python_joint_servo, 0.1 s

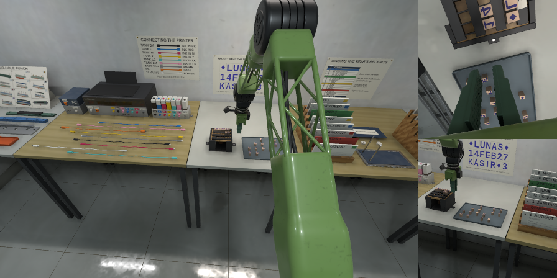R joints -7 46 96 0 38 -84, 904 97 114, 0 0 -100, 100 0 0, 17. Torso joints 643. Base. Camera 25 201 794, 76 5 -64, 7 -100 0
arm.servo_j([-0.114, 0.803, 1.675, 0.007, 0.662, -1.458])
arm.gripper.move(0.017)
torso.move(0.643)
base.move(0.000, 0.000, 0.000)

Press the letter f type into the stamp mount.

arm.servo_j([-0.062, 0.816, 1.719, 0.007, 0.605, -1.519])
